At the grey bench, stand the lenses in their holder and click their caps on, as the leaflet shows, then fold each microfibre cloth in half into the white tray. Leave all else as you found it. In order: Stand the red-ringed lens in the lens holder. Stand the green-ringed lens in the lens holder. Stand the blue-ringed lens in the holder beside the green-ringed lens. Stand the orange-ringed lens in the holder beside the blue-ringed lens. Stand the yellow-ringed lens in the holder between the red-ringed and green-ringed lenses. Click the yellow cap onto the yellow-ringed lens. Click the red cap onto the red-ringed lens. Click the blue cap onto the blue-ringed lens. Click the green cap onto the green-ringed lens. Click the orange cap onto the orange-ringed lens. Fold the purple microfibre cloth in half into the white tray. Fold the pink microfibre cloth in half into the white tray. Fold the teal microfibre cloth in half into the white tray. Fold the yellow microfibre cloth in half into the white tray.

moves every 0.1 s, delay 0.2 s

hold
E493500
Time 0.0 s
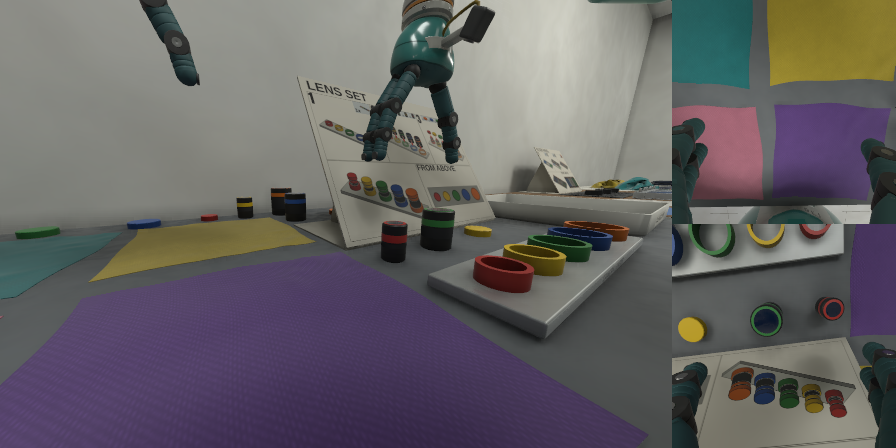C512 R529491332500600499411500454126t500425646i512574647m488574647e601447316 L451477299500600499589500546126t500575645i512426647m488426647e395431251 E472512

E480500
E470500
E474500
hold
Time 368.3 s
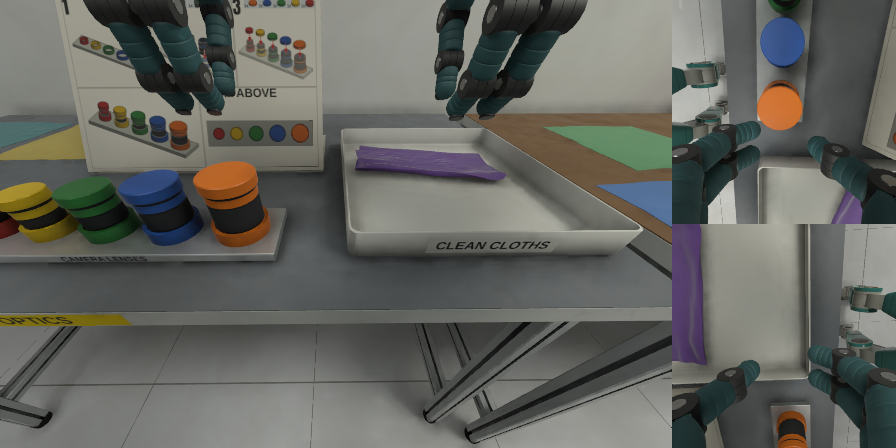C540 R522508304500600500500500400040t500471645i512528646m488528647e594462289 L471509304500600500500500600040t500529646i512472646m488472647e398463289 E500540

B499532500
B498533499
B498534499
B498535500
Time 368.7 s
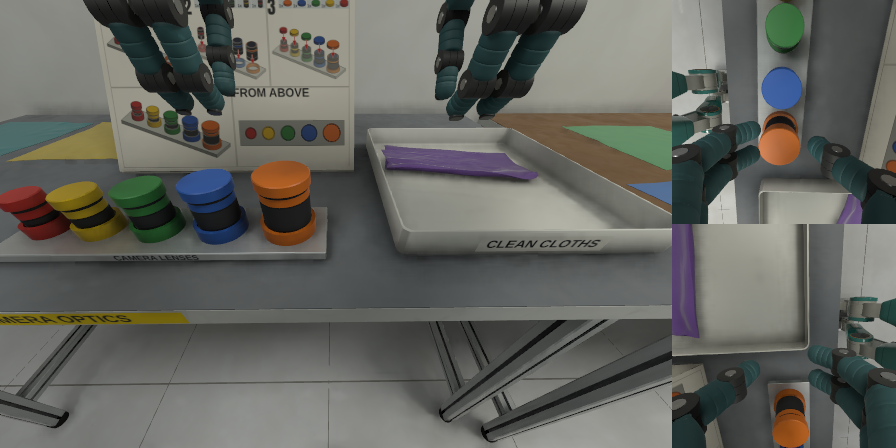C540 R525509304500600500500500400040t500471645i512528646m488528647e599463289 L474510304500600500500500600040t500529646i512472646m488472647e403464289 E500540

B499536500
B499537499
B498537499
B498537500
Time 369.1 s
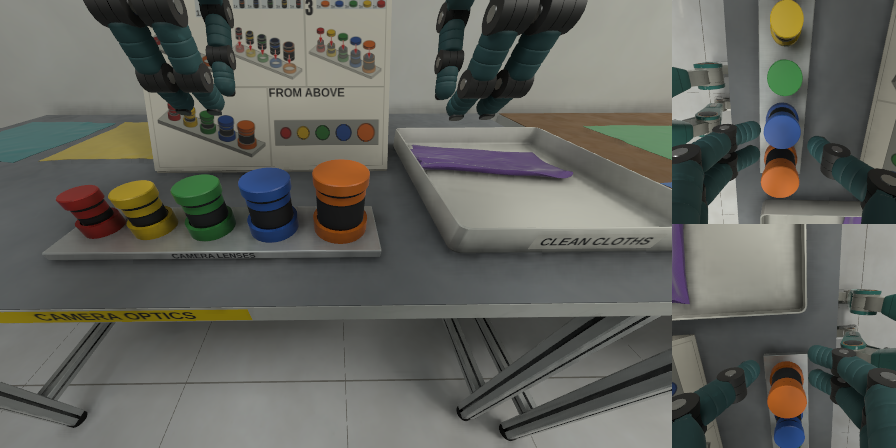C540 R524508303500600500500500400040t500471645i512528646m488528647e598462288 L473509303500600500500500600040t500529646i512472646m488472647e402463289 E500540

B498538500
B498539499
B499539499
B499540500
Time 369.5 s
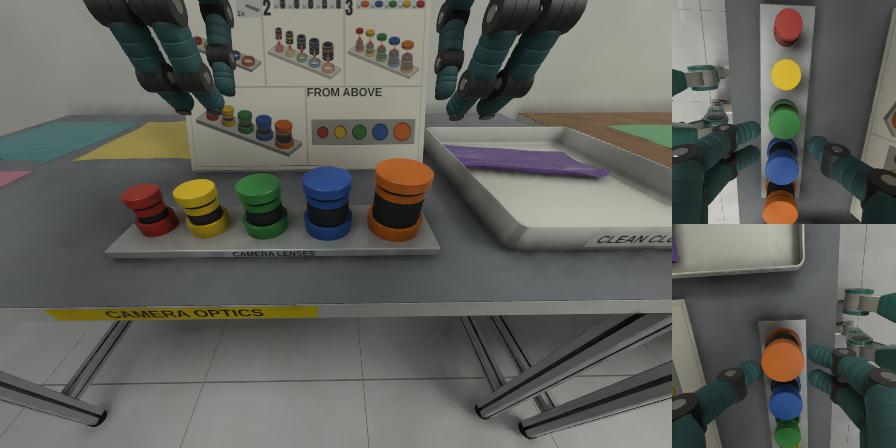C540 R521510304500600500500500400040t500471645i512528646m488528647e593464289 L470510304500600500500500600040t500529646i512472646m488472647e398464289 E500540

B498540500
B498540499
B498540499
B498540500
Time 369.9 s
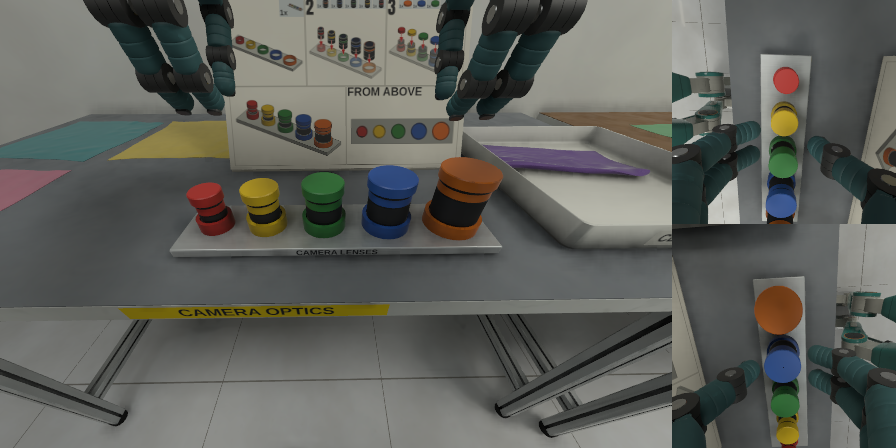C541 R524507302500600500500500400040t500471645i512528646m488528647e599461288 L473508302500600500500500600040t500529646i512472646m488472647e403462287 E500540

B498540500
B498541499
B498541499
B499541500
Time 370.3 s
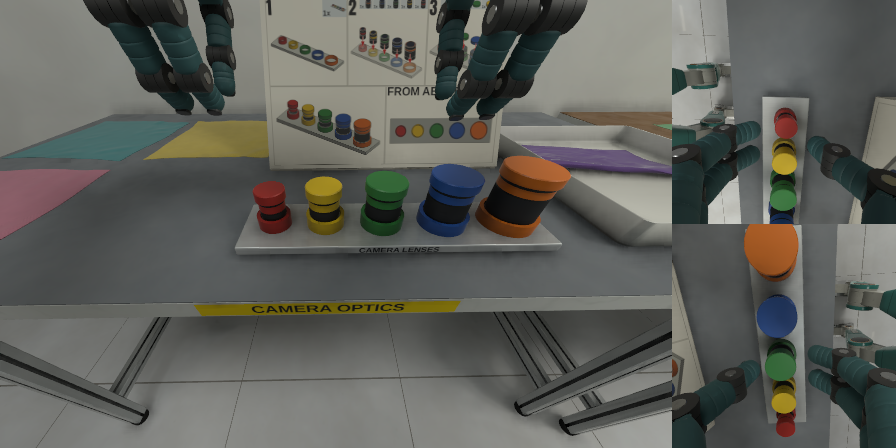C540 R520508302500600500501500400040t500471645i512528646m488528647e592462288 L470509302500600500500500600040t500529646i512472646m488472647e397463287 E500540

B499541500
B498540499
B498540499
B498540499
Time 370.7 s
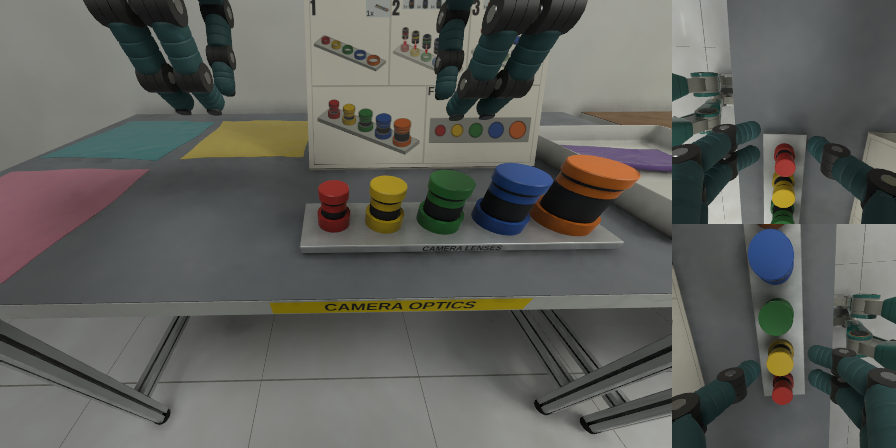C540 R524507302500600500501500400040t500471645i512528646m488528647e596461288 L473508302500600500499500600040t500529646i512472646m488472647e400462286 E500540

B498540500
B498539500
B498539500
B499539499
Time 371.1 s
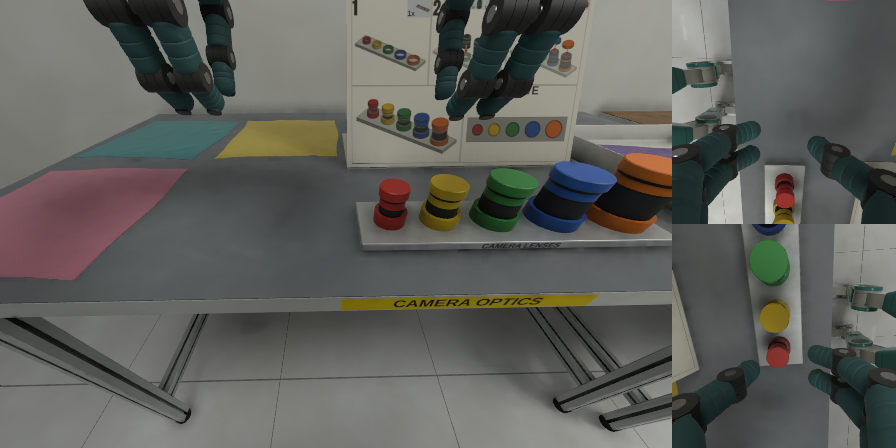C540 R519508302500600500499500400040t500471645i512528646m488528647e591462286 L468509303500600500502500600040t500529646i512472646m488472647e396463289 E500540

B499538499
B498538499
B498537500
B498536500
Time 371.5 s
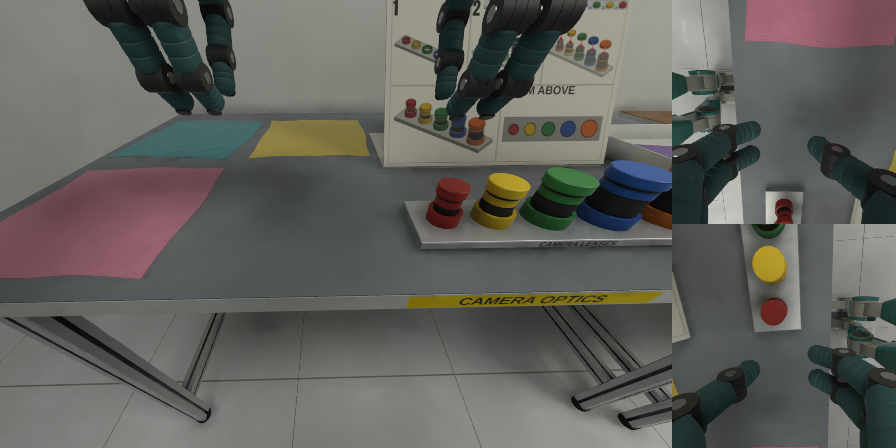C540 R524508303500600500502500400040t500471645i512528646m488528647e598462289 L473508302500600500499500600040t500529646i512472646m488472647e403462286 E500540

B498536500
B499535499
B499534499
B499534499
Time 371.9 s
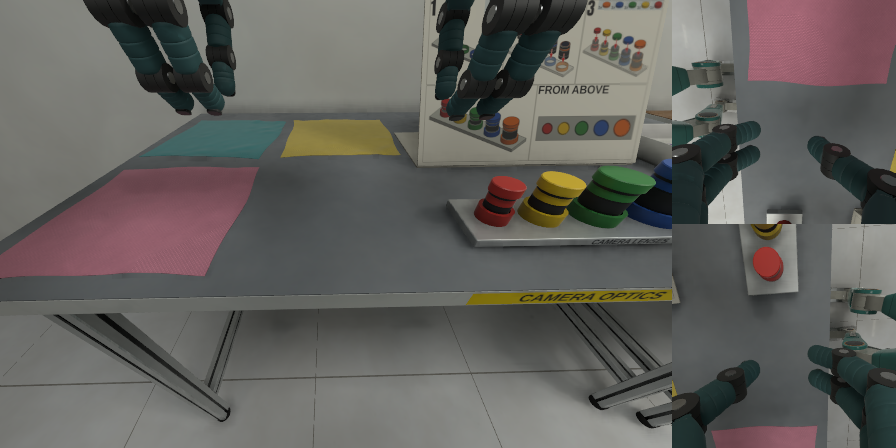C540 R523512305500600500498500400040t500471645i512528646m488528647e595466289 L473513306500600500503500600040t500529646i512472646m488472647e400467294 E500540

B498533500
B498532500
B499531500
B499530499
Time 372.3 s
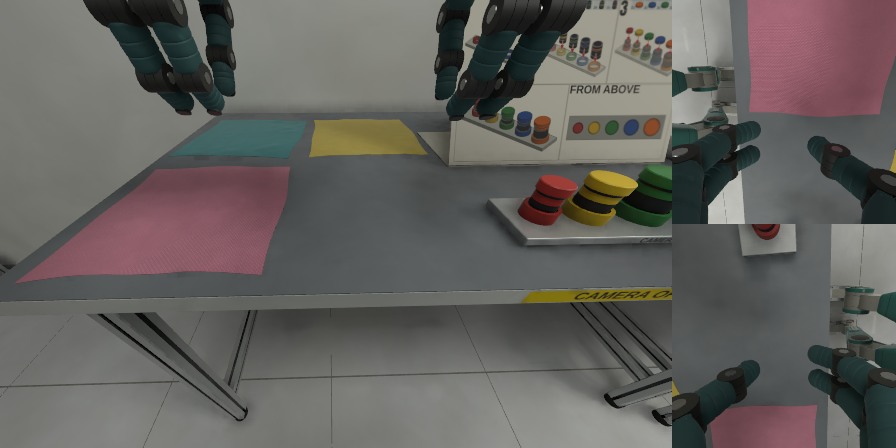C540 R523505303500600500500500400040t500471645i512528646m488528647e597459288 L472506302500600500500500600040t500529646i512472646m488472647e402460288 E500540

B499529499
B499528500
B499527500
B498525500
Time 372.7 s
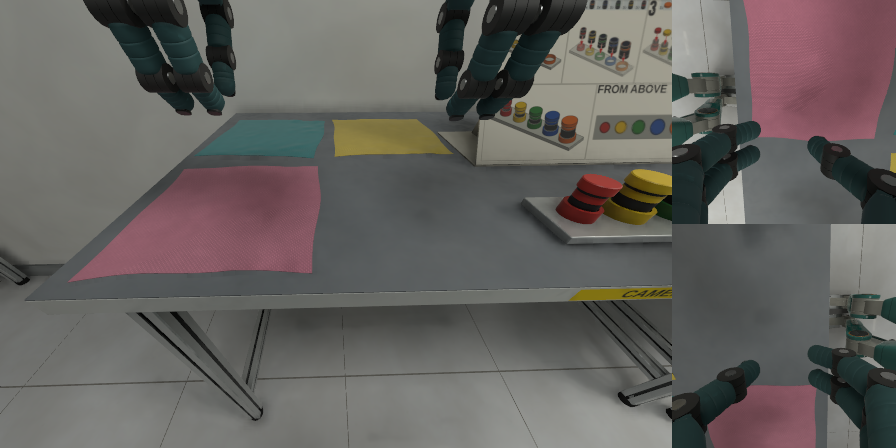C541 R522512306500600500500500400040t500471645i512528646m488528647e595466291 L472512305500600500500500600040t500529646i512472646m488472647e399466291 E500540

B498524500
B499524500
B499523499
B499521499
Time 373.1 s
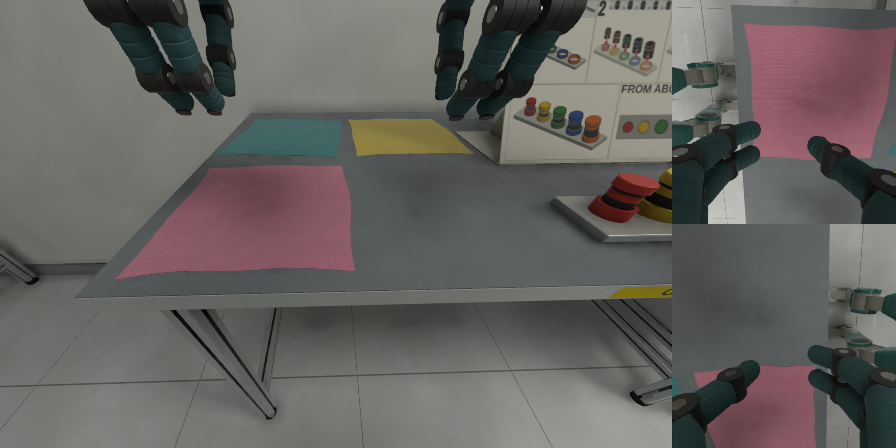C540 R524508303500600500501500400040t500471645i512528646m488528647e597463289 L473509303500600500500500600040t500529646i512472646m488472647e402463288 E500540

B499519500
B500518500
B500517500
B499516500
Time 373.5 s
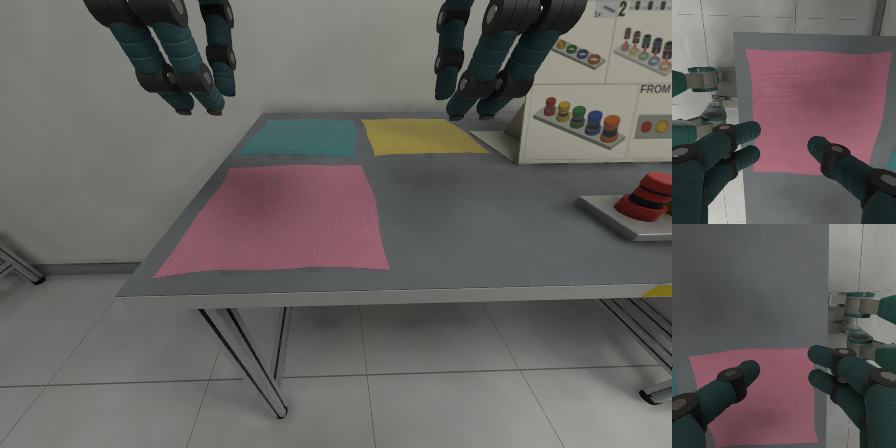C540 R525508301500600500500500400040t500471645i512528646m488528647e598462286 L474509301500600500500500600040t500529646i512472646m488472647e403463287 E500540

B499515500
B499514499
B499512499
B500510500
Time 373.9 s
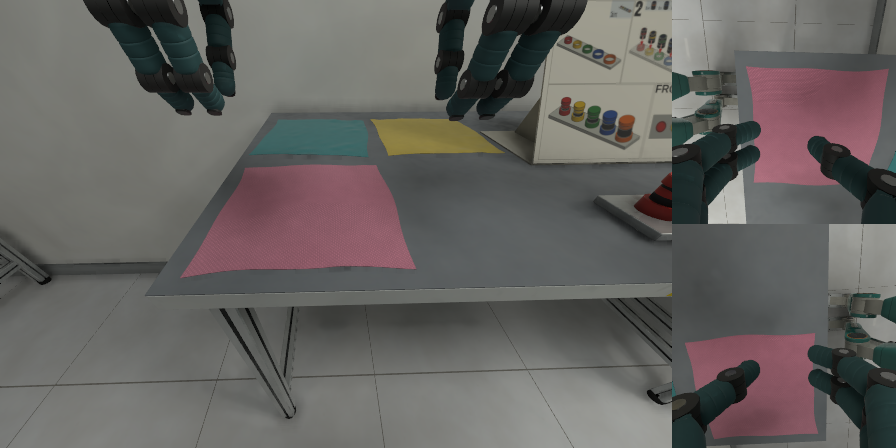C540 R525507303500600500499500400040t500471645i512528646m488528647e597461287 L474508303500600500501500600040t500529646i512472646m488472647e402461289 E500540

B500509500
B500508500
B500506500
B500505500
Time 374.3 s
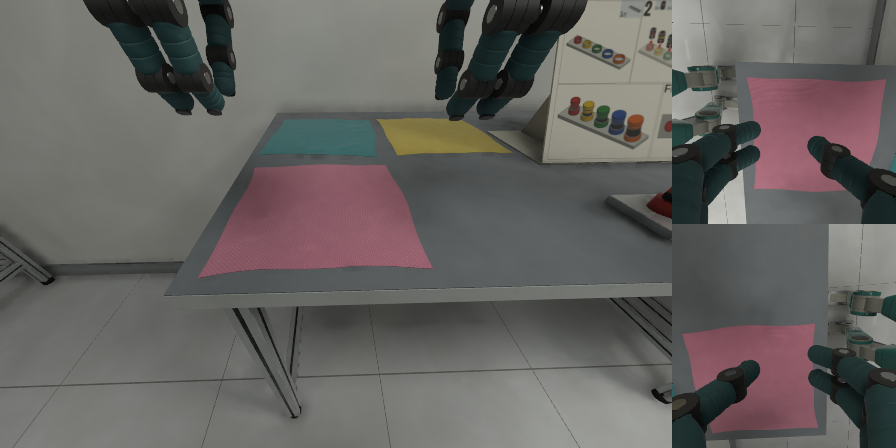C540 R525508302500600500501500400040t500471645i512528646m488528647e598462288 L475509302500600500499500600040t500529646i512472646m488472647e403463286 E500540

hold
B499502500
hold
hold
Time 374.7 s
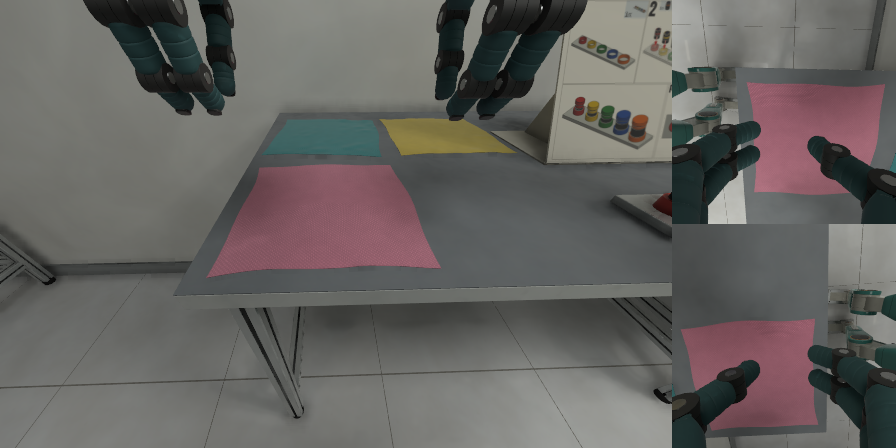C540 R526508302500600500502500400040t500471645i512528646m488528647e598462288 L475509302500600500499500600040t500529646i512472646m488472647e403463286 E500540

hold
hold
R499506499 L500506499
R498513498 L499514497499499500500
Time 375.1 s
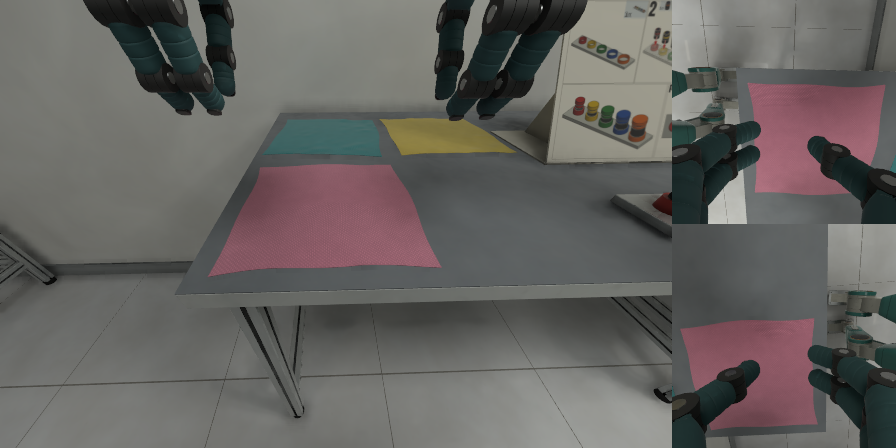C540 R527507303500600500499500400040t500471645i512528646m488528647e599461287 L476508303500600500501500600040t500529646i512472646m488472647e403462289 E500540

R497521497499499500500 L498522495
R497527496499498500500 L498526495499499500500
R496531496499498500500 L498531493499498500500
R496533495498498500500 L498533493499498500500
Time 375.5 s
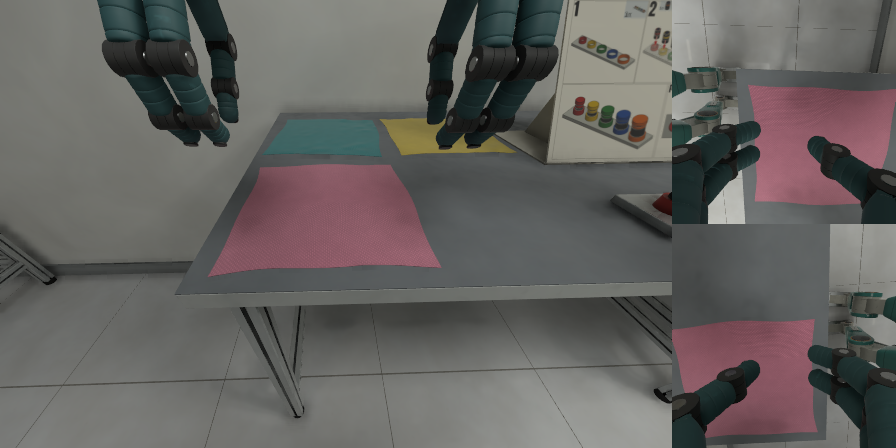C540 R525517301500600499503499400040t500471645i512528646m488528647e598467288 L474517300500600499498501600040t500529646i512472646m488472647e402468285 E500540

R496532495 L498532493
R496529496499499500500 L498530494499499500500
R497523498 L498524496499499500500
R499518498500499500500 L499519497499499500500
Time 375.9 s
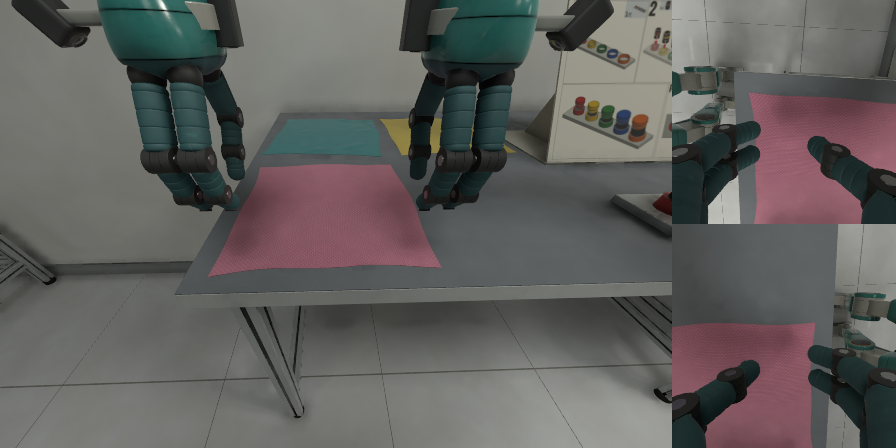C540 R523530299501600497505497400040t500471645i512528646m488528647e596475288 L474531297500600497495503600040t500529646i512472646m488472647e400475283 E500540

R499514498 L500514498
R499512499 L500513499
R500512500 L499512500
R500512500 L499512500
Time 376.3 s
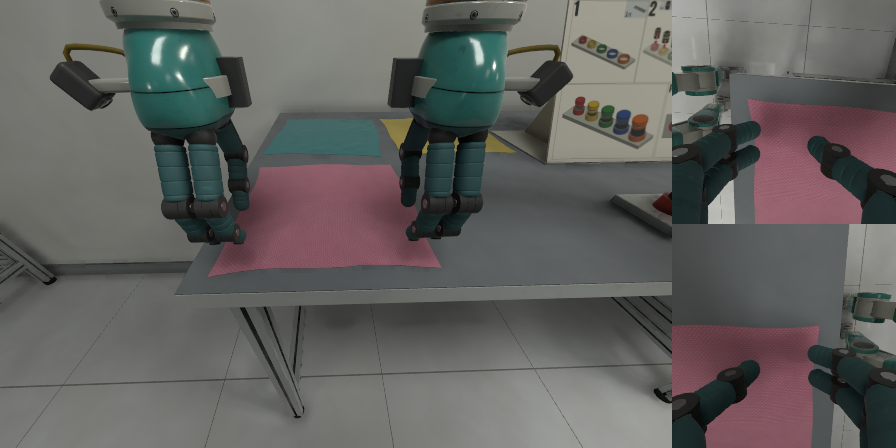C540 R522537299501600497506497400040t500471645i512528646m488528647e596478288 L473538296500600496494504600040t500529646i512472646m488472647e400479282 E500540

R500511500 L500511500
R500510500 L500510500
R500506500 L500506500
hold
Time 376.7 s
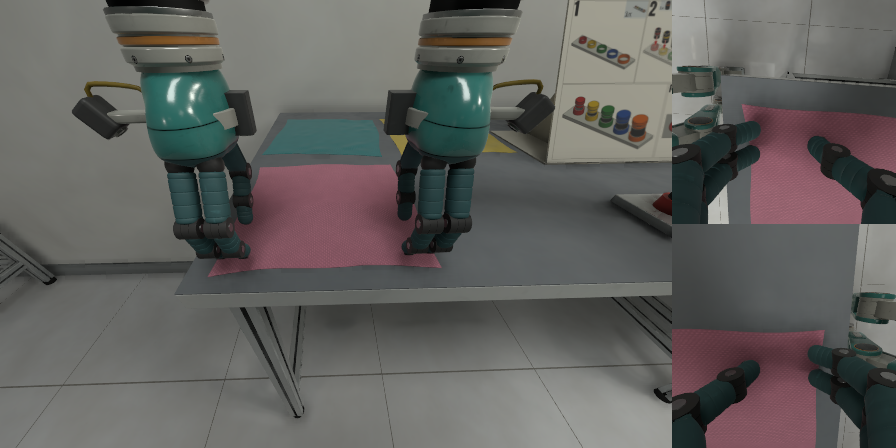C540 R522542299501600497506497400040t500471645i512528646m488528647e596481287 L473543296500600496494504600040t500529646i512472646m488472647e400482281 E500540

hold
R500501500 L500502500
R500503500 L500503500
R500504500 L500503500
R500503500 L500503500
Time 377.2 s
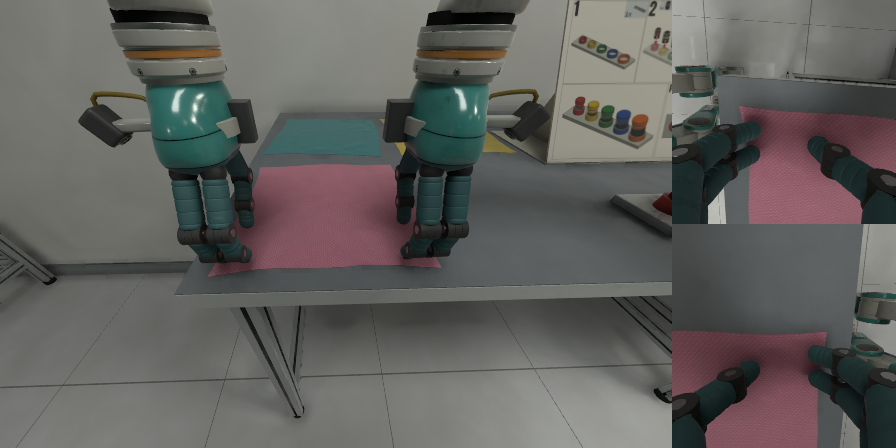C540 R522543299501600497506497400040t500471645i512528646m488528647e595482287 L473544296500600496494504600040t500529646i512472646m488472647e400483281 E500540

R500503500 L500503500
R500503501 L500503500
R500504500 L500504500
R500504500 L500504500t500501500
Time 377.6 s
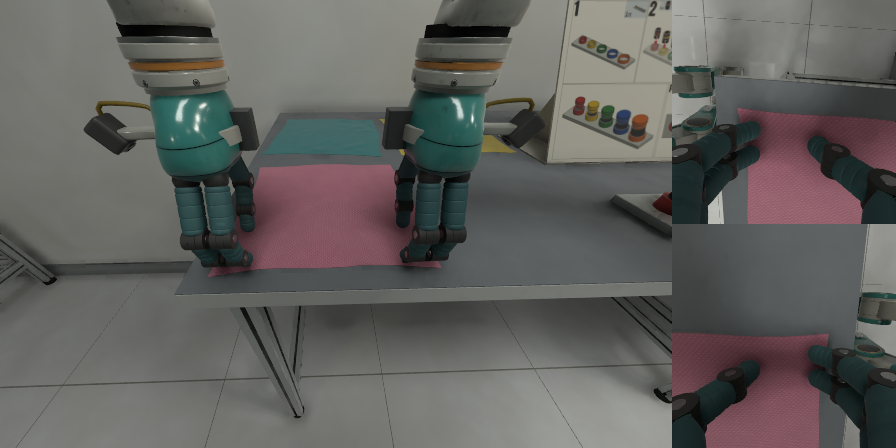C540 R522544299501600497506497400040t500471645i512528646m488528647e595483287 L473546295500600496494504600040t500529645i512472646m488472647e400483281 E500540

hold
R500504500
Rm500499499 Lt500502501
Rt500499501 L500504500
Rt500503501i500496500m500495500 Lt500498501i500504500m500504500
R500504501t500504500i500495500 Lt500496501i500505500m500505500
Rt500504500 L500504501
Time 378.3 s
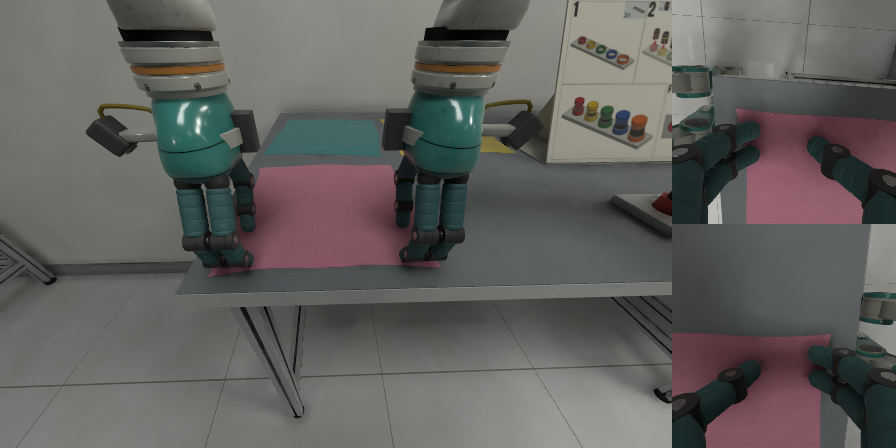C540 R522545299500600498505498400039t500472645i512528646m488528646e595483287 L473546296500600497494503600039t500528645i512472646m488472647e400484281 E500540

R500504501t500505500i500495500m500495500 L500504501t500495500i500505500m500505500
R500504502t500499500i500495500 L500504501t500495500i500505500m500505500
Rt500499500i500495500m500494500 L500504501t500495500i500505500m500505500
R500505502i500495500m500499500 L500504501t500501500i500505500m500506500
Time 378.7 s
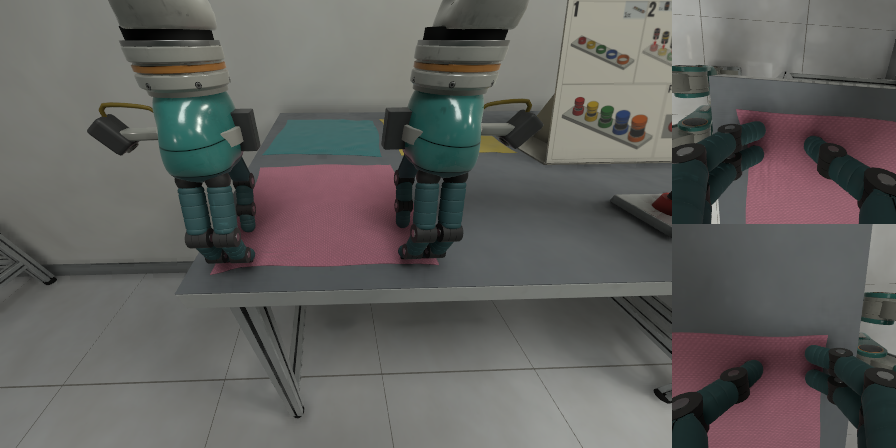C540 R522544300501600498505498400034t500474645i512525647m488526647e595483287 L473546296500600498494502600032t500525645i512477646m488476647e400484281 E500540

R500504503i500495500 L500504501t500501500i500505500
R500504504i500495500 L500504502i500505500m500507499
Ri500499500 L500504503i500505500m500502499
R500504504t500502500i500496499m500496499 L500504503i500505500
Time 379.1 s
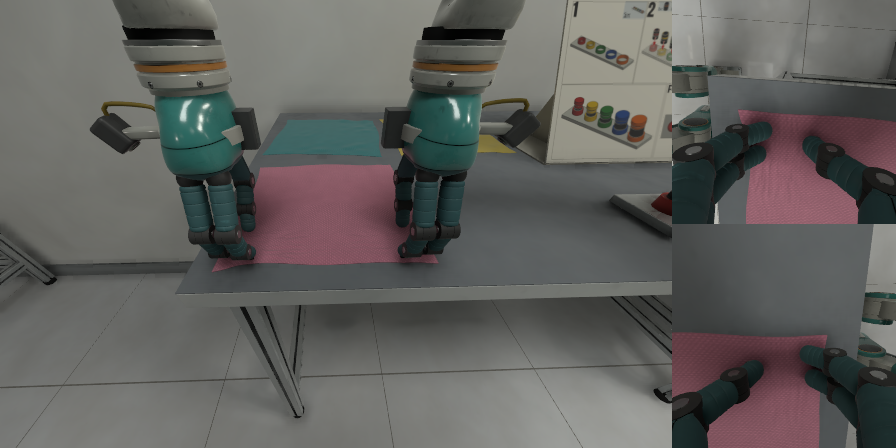C540 R522544300500600497506497400032t500474645i512521647m488525647e595483287 L473546297500600497494503600028t500525645i512483647m488478647e400483281 E500540

R500504505t500506499i500493498m500493498 L500504504i500505500
R500504505t500506499i500491498 Li500505500
R500504505t500505499m500495499 L500504504t500499500i500503499m500502500
Rt500504499i500490498m500496499 L500504505t500495499i500506498m500504499
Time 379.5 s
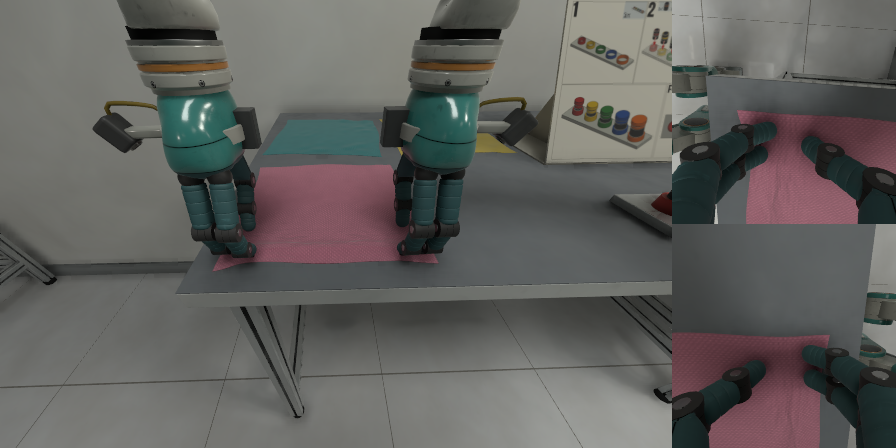C540 R522545301501600496506496400027t500478644i512523647m488521646e595483287 L473546297500600496494504600024t500523645i512486647m488479646e400483282 E500540

R500504505i500489498 L500504505t500493498i500508497m500506498
R500504506t500502500 L500504505
Rm500498500
R500504505t500500502i500499500m500499502 L499503505t500498500i500508498m500502500
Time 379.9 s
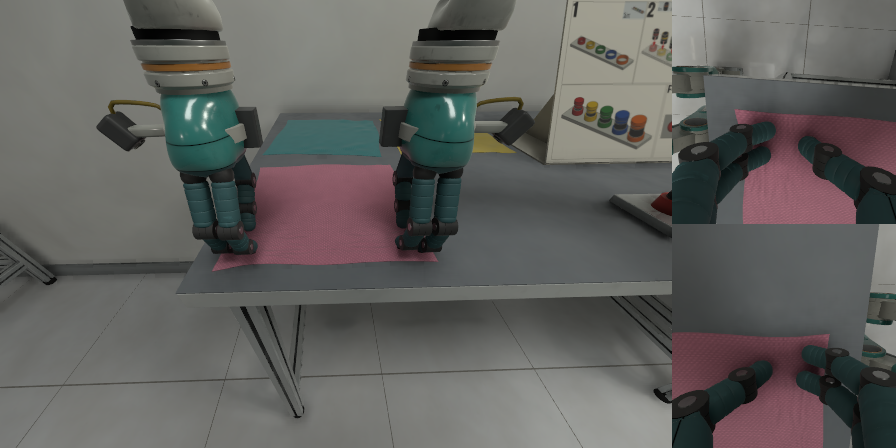C540 R522545301501600496506496400021t500482643i512523647m488517645e594483287 L473546298500600496494504600018t500519644i512485647m488483646e401483282 E500540

Rt500501502
Ri500499500m500498502 Lt500500502i500498501m500500502
Rt500503501i500499500m500496500 L500502502m500501502
Rt500503501m500494500 Lt500500502m500502501
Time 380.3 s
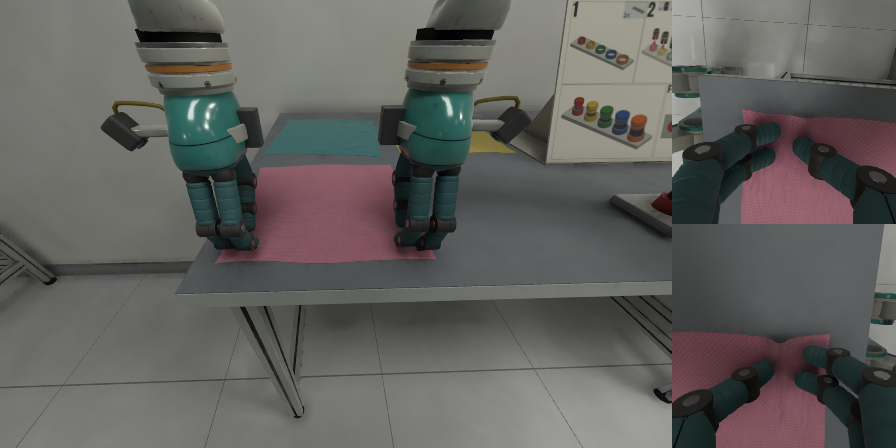C540 R522545302501600496506496400019t500485645i512525647m488516647e594483288 L473546299500600496494504600010t500515643i512491645m488486645e401483282 E500540

R500503502t500491500i500496499m500506499 L500502501t500508502i500490501m500494501
R500500501t500480500i500505500m500515499 L500498501t500519501i500479500m500483500
R500495501t500467499i500515500m500527498 L500493501t500531500i500468499m500471499
R500490502t500459497i500524500m500530499 L500490501t500536499i500469499m500471499
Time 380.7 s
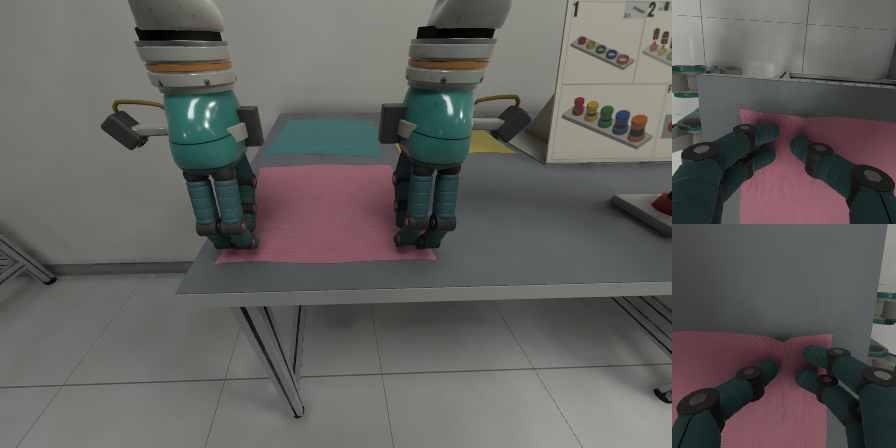C540 R522545303501600496506496400019t500484645i512523647m488518647e594483287 L473546299500600496494504600014t500516644i512485646m488484646e401483282 E500540

R501490502t500478499i500520500m500520500 L500490502t500521500i500480500m500479500
R501492506t500494500m500509500 L500492506t500508500i500491500m500490500
R501494511t500504502 L500494512
R500497514 L500497515500500500500
